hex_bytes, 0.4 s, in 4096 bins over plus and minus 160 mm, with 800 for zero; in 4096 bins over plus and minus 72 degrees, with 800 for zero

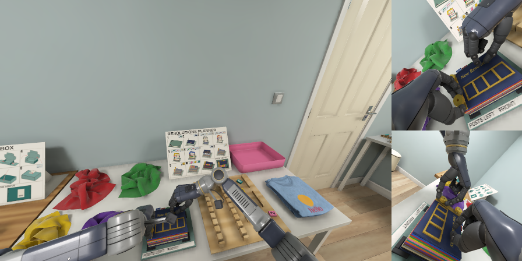R -85 532 363, -43 90 -8, -88 -44 -18, 0, tips 16 38 122, 16 59 125, 6 44 74, -10 40 66, -22 39 59. L -169 528 290, 0 100 0, 22 0 -98, 19, tips 16 -29 124, 24 -63 125, 6 -64 124, -10 -40 61, -21 -39 56. Base. Head -12 24. Camera 615, 0 41 91, 100 0 0

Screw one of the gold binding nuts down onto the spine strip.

803804800800800800BBB7FF8198008008008008008008008008008008008008007FE8098147EF7FCC94F6C8008008008008008008008008008027F37CD7F98017DD800800800800800
